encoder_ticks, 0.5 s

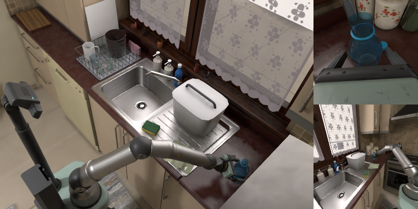R joints 37 44 -1 78 -31 -1 -149, 685 -485 73, 69 -51 -52, -60 -80 0, 110. Torso joints 449. Camera -153 -672 1363, 47 47 -75, 73 -68 4
2464,2547,2041,2935,1696,2039,357,110,449

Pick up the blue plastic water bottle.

2460,2557,2035,2924,1696,2037,359,110,449
